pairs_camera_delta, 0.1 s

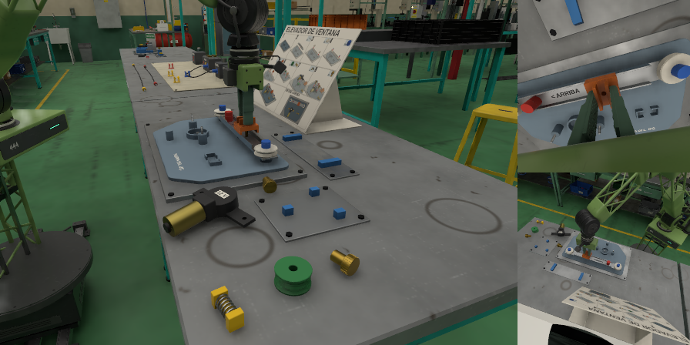R -30 -116 807, 1 91 42, 36 39 -85, 21. Base. Camera 301, -1 -91 -42

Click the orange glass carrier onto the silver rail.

position x=+0 y=+4 z=+2 grip=-21 | base forward=+0 left=+0 turn_left=+0.0
